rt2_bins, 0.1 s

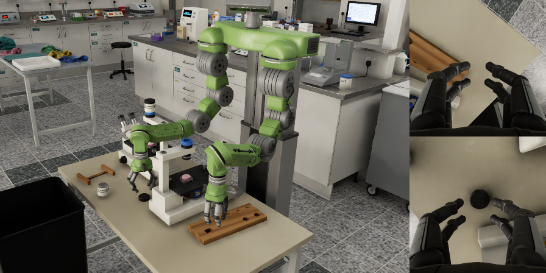R 470 -196 66, 0 0 -100, -97 24 0, 50, tips 19 -33 147, 18 33 146, -18 33 146, -18 -33 146. L 453 297 162, 0 0 -100, 87 50 0, 27, tips 18 21 146, 18 -22 146, -18 -22 146, -18 22 147. Base. Camera 1222 1182 976, -58 -72 -39, -78 62 2

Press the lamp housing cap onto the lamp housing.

0 128 128 128 128 128 128 153 128 128 128 128 128 128 128 128 128 128 128 128 128 128 128 128 128 128 201 128 128 128 128 128 128 128 128 128 128 128 128 128 128 128
